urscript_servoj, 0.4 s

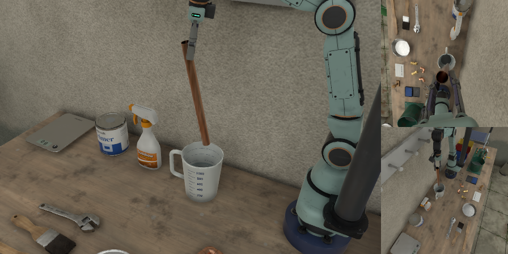R joints 4 11 7 67 -15 94 -5, 368 25 1338, 15 1 -99, 38 -92 5, 20. Camera 42 656 1605, 38 -74 -56, -89 -46 0
servoj([0.0665, 0.1914, 0.1187, 1.1609, -0.2568, 1.6466, -0.0898])
rq_move(198)

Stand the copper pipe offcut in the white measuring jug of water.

servoj([-0.0305, 0.3108, 0.0050, 1.2100, -0.2874, 1.5751, -0.0616])
rq_move(224)
